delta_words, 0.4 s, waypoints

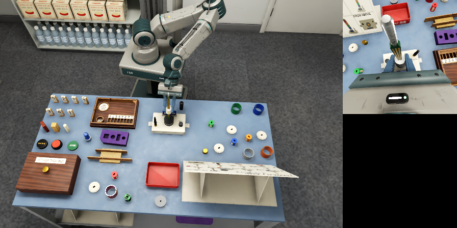R -14 1083 716, -8 79 -61, -99 -1 13, 27. Base. Camera 1234, 0 84 54, 100 0 0

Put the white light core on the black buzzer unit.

R left 1 down 57 away 1 tipaway 0 close 27 B500500500
